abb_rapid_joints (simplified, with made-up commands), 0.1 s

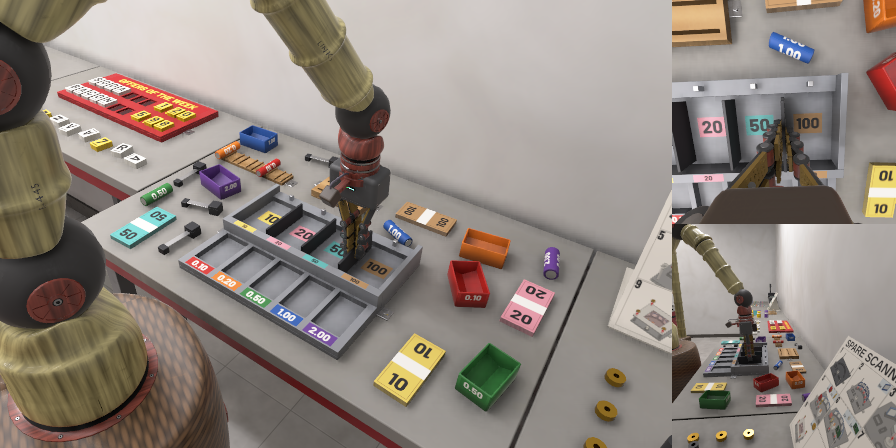R joints -8 3 34 106 2 34 -19, 506 75 46, 6 3 -100, 42 -91 -1, 4. Torso joints 187. Base. Camera 93 -507 630, 43 68 -60, 86 -51 4
MoveAbsJ [-8.1,2.6,34.2,105.9,2.5,33.7,-19.0], v10, fine, tool0;
g_MoveTo 3.8;
Set_torso [187.2];
Set_base [0.0,0.0,0.0];

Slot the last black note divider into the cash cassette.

MoveAbsJ [-8.6,4.3,33.7,104.4,0.9,36.0,-17.2], v80, fine, tool0;
g_MoveTo 0.0;
Set_base [0.2,0.1,0.0];
